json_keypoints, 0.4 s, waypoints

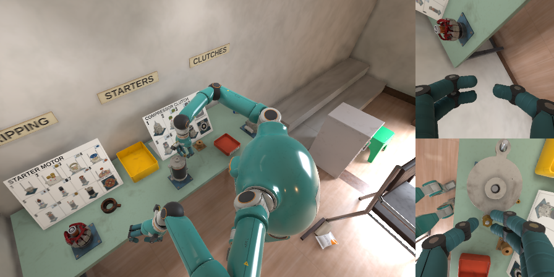R 442 -34 193, 0 0 -100, 95 -30 0, 16, tips 0 -18 145, 12 16 147, -12 16 146. L 425 432 242, 54 27 -79, -76 -25 -60, 20, tips 0 19 130, 12 -18 131, -12 -18 131. Base. Camera 100 606 1087, 22 -65 -73, -95 -32 0
{"right": {"points": [442.1, -34.2, 313.4, 424.9, -28.6, 193.4, 459.6, -39.7, 193.4], "thumb": [0.0, -17.6, 145.5], "index": [11.5, 16.1, 146.6], "middle": [-11.5, 15.9, 146.4]}, "left": {"points": [360.0, 399.3, 337.5, 410.1, 426.9, 230.1, 440.5, 437.0, 254.4], "thumb": [0.0, 19.4, 129.7], "index": [11.5, -17.9, 130.9], "middle": [-11.5, -18.0, 130.8]}, "base": [0.0, 0.0, 0.000]}

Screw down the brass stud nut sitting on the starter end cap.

{"right": {"points": [444.7, -35.4, 311.4, 431.9, -31.8, 191.4, 457.6, -39.0, 191.4], "thumb": [0.0, -13.1, 145.5], "index": [11.5, 11.6, 146.7], "middle": [-11.5, 11.9, 146.4]}, "left": {"points": [359.8, 400.2, 337.6, 410.1, 427.1, 230.2, 440.5, 437.4, 254.5], "thumb": [0.0, 19.3, 129.7], "index": [11.5, -18.5, 130.8], "middle": [-11.5, -17.6, 130.6]}, "base": [0.1, 0.1, 0.000]}
